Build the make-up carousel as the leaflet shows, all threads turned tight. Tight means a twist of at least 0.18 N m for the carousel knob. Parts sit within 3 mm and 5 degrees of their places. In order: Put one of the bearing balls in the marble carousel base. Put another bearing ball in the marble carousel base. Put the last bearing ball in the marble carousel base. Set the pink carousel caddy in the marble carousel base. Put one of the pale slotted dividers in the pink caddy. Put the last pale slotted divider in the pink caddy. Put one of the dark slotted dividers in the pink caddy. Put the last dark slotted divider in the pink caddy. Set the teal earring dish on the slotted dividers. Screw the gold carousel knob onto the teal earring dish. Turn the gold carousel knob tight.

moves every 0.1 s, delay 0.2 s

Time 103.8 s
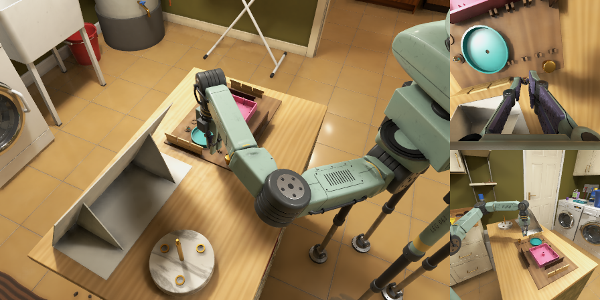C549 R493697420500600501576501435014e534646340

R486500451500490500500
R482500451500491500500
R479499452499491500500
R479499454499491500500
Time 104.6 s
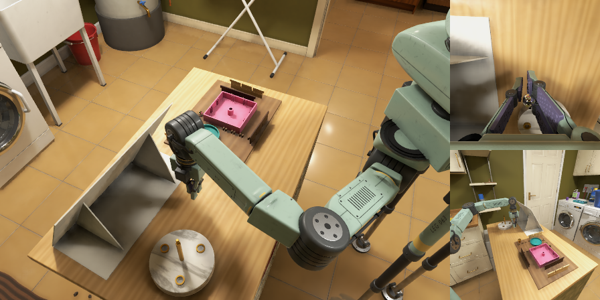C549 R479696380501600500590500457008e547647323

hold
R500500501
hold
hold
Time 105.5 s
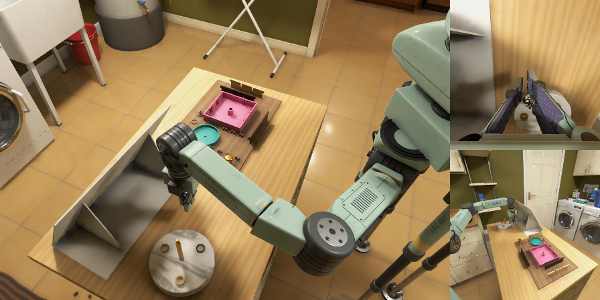C549 R476698373499600500592501461008e549649320

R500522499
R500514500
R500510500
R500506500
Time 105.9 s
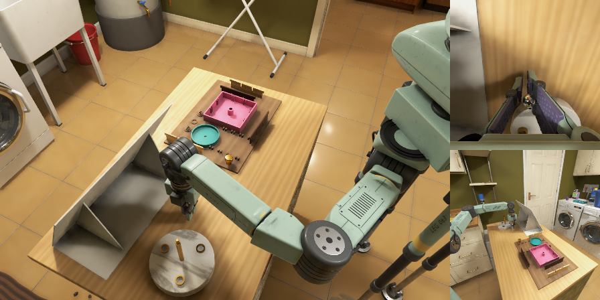C549 R477709373500600500592500461008e549654318

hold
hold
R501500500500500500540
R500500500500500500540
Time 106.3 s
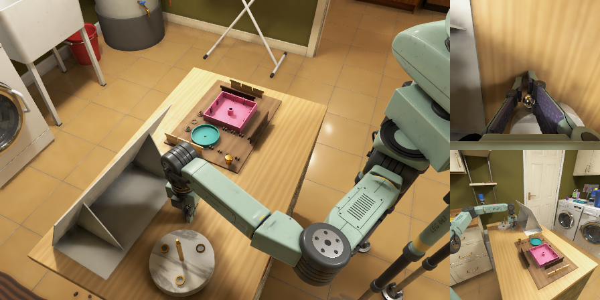C549 R477711373500600500592500461008e549655318

R500500500500500500540
R500499500500500500540
hold
R500500500
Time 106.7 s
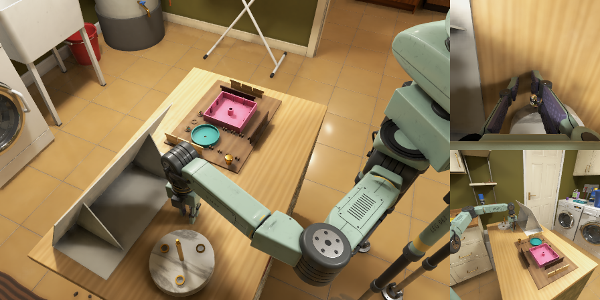C549 R477711373500600500592500461028e549655318

hold
hold
hold
hold
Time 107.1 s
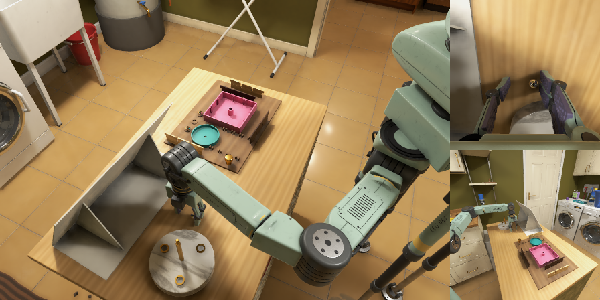C549 R477711373500600500592500461056e549655318

hold
hold
hold
hold
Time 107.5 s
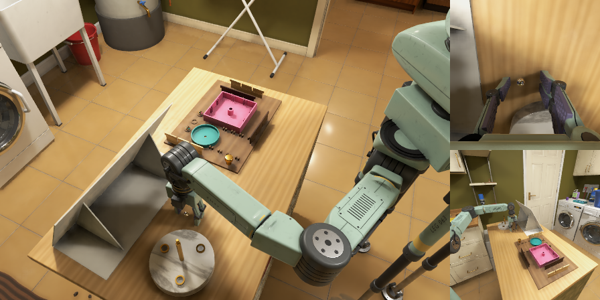C549 R477711373500600500592500461055e549655318

hold
hold
hold
hold
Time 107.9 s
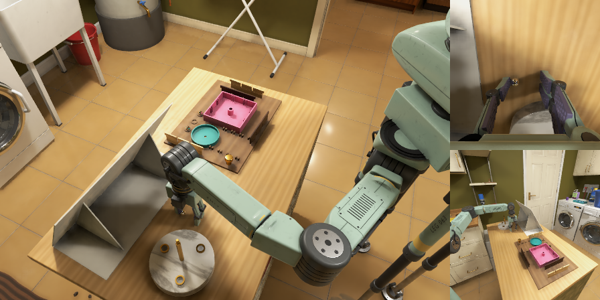C549 R477711373500600500592500461055e549655318

R495500502
R491500503
R490500504
R491500503
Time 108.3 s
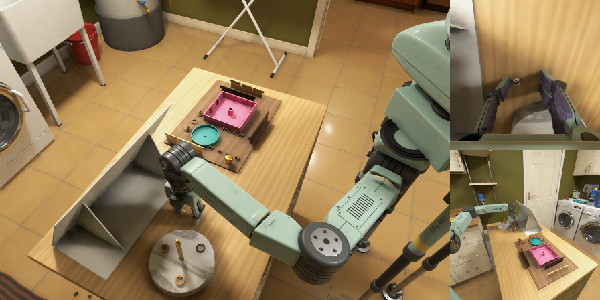C549 R475711373500600500592500461055e548655320

hold
hold
R500499500500500500460
R500499500500500500460
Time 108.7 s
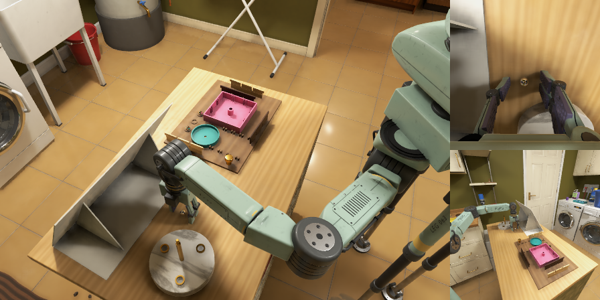C549 R472711374500600500592500461055e546655321

R500500500500500500460
R500500500500500500460
R500500500500500500466
hold
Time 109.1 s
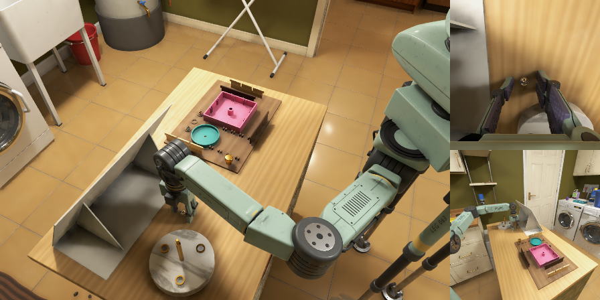C549 R472711374500600500592500461034e546655321

hold
hold
hold
hold
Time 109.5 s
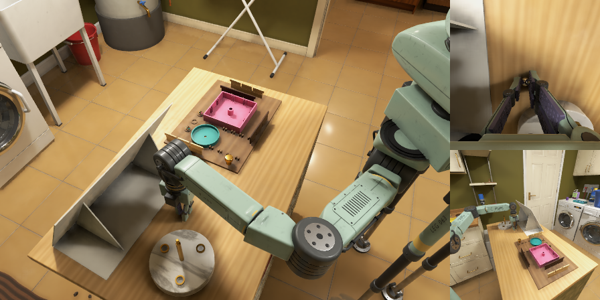C549 R472711374500600500592500461014e546655321

hold
R500500500500500500490
hold
hold
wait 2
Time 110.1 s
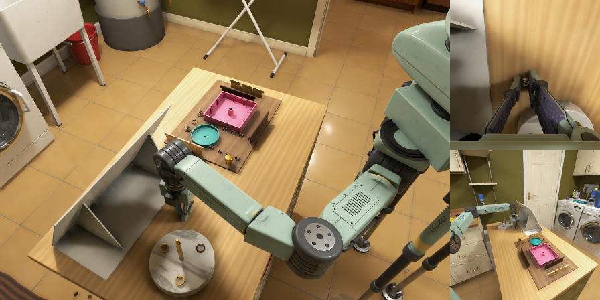C549 R472711374500600500592500461013e546655321

R500493500
R499485498
R497479491500498500500
R494477481500496500500
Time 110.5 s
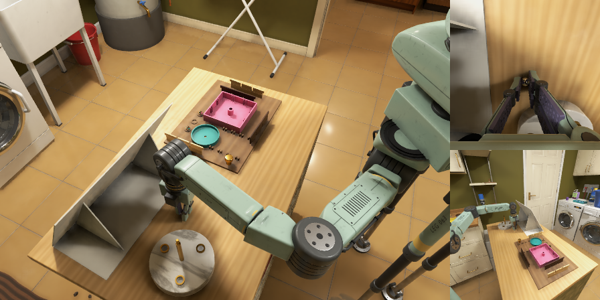C549 R472709374500600500592500461013e546653322

R490481468500494500500
R487486459500493500500
R486490457500492500500
R486491458499492500500
